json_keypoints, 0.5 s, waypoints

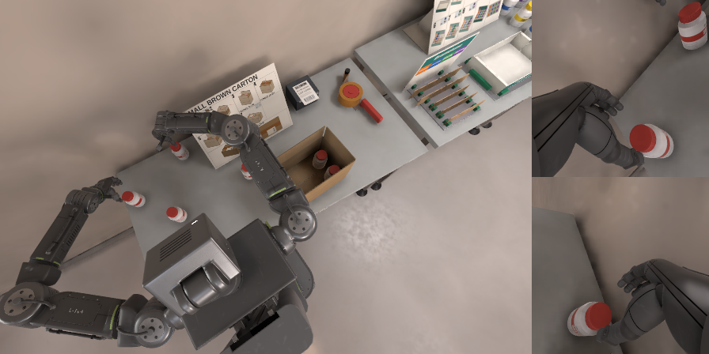R 668 6 154, -6 -4 -100, 87 49 -7, 61, tips 13 2 105, 18 76 105, 3 76 105, -11 77 102, -23 78 91. L 585 264 154, -7 2 -100, -96 26 7, 62, tips 12 -2 105, 17 -76 106, 4 -76 106, -10 -77 102, -23 -77 91. Base. Camera 11 -129 1061, 31 -12 -95, -55 -83 -8
{"right": {"points": [675.7, 11.1, 273.2, 632.8, -13.6, 156.5, 703.6, 26.4, 150.5], "thumb": [12.7, 2.2, 104.7], "index": [17.6, 76.2, 105.2], "middle": [3.4, 76.4, 105.2], "ring": [-10.7, 76.7, 102.2], "little": [-23.0, 78.0, 90.6]}, "left": {"points": [593.6, 261.2, 273.4, 545.8, 274.5, 156.8, 624.4, 252.9, 150.8], "thumb": [12.1, -2.0, 104.8], "index": [17.3, -76.2, 105.6], "middle": [3.5, -76.4, 105.7], "ring": [-10.4, -76.8, 102.4], "little": [-23.4, -76.9, 91.1]}, "base": [0.0, 0.0, 0.000]}

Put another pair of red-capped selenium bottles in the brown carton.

{"right": {"points": [673.2, 11.3, 209.6, 630.4, -13.3, 92.8, 701.2, 26.7, 86.9], "thumb": [12.8, 2.2, 104.7], "index": [17.6, 76.4, 105.1], "middle": [3.4, 76.5, 105.2], "ring": [-10.7, 76.8, 102.2], "little": [-22.9, 78.0, 90.6]}, "left": {"points": [592.1, 261.2, 209.7, 544.6, 274.4, 93.0, 623.3, 252.7, 87.1], "thumb": [12.2, -1.9, 104.8], "index": [17.3, -76.4, 105.6], "ring": [-10.4, -76.7, 102.3], "little": [-23.6, -78.3, 91.0]}, "base": [0.0, 0.1, 0.000]}
